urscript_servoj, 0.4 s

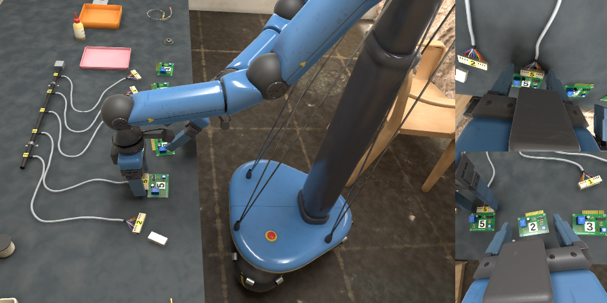R joints -54 12 70 -38 -53 58, 485 157 49, 70 13 -71, 19 -98 0, 88. L joints 10 25 59 -1 -90 -8, 546 299 26, -11 -1 -99, 4 -100 0, 68. Torso joints 769. Camera 427 864 755, -11 -67 -73, -99 5 10
servoj([-0.9412, 0.2172, 1.2173, -0.6569, -0.9163, 1.0205]) # right
rq_move(17) # right
servoj([0.1708, 0.4365, 1.0235, -0.0124, -1.5721, -0.1325]) # left
rq_move(69) # left
set_torso([0.769])

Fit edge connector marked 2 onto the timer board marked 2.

servoj([-0.9411, 0.2180, 1.2160, -0.6567, -0.9160, 1.0205]) # right
servoj([0.2667, 0.4737, 1.0142, -0.0422, -1.6045, -0.3353]) # left
